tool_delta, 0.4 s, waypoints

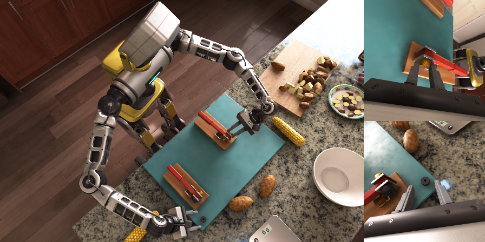R 14 1128 100, 69 71 16, 22 1 -98, 48. L 191 1120 486, -72 64 -26, -62 -44 65, 23. Base. Camera 1191, -4 90 44, 100 4 0

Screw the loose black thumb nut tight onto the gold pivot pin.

R498501541500500500500 L500500500500500500478
